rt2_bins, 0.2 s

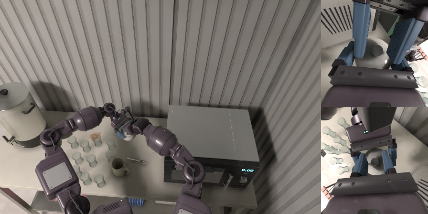R 650 289 298, 19 71 -68, 97 -25 0, 38. L 648 285 253, -19 -88 -44, -98 20 1, 87. Camera 41 -244 1362, 58 31 -75, 47 -88 0

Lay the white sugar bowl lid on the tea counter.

0 128 128 128 128 128 128 255 128 128 128 128 128 128 45
